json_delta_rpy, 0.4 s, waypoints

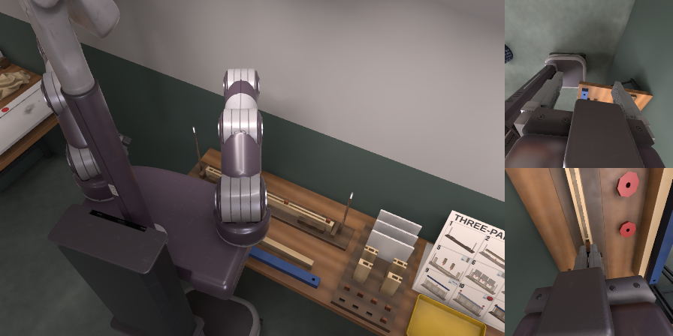R 419 -56 105, 1 0 -100, -99 17 -1, 7. L 270 374 203, -1 -1 -100, 99 -17 -1, 94. Base. Camera -400 -393 1276, 58 22 -78, 34 -94 -2

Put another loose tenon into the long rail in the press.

{"right": {"position": {"x": 2.2, "y": 0.7, "z": -5.2}, "grip": 0.00}, "left": {"position": {"x": 0.0, "y": 0.3, "z": -0.1}}}
